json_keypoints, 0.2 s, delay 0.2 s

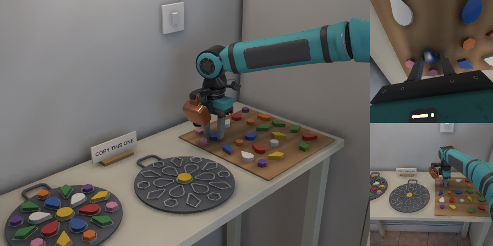R 756 223 27, 0 -1 -100, -100 -9 0, 41. Camera -45 1062 597, 67 -61 -42, -68 -74 -2
{"arm": {"points": [756.3, 223.7, 146.6, 786.6, 225.9, 26.5, 725.4, 220.2, 26.7]}}

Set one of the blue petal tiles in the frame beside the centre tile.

{"arm": {"points": [756.3, 223.2, 144.0, 766.8, 223.7, 24.0, 745.4, 221.7, 24.0]}}
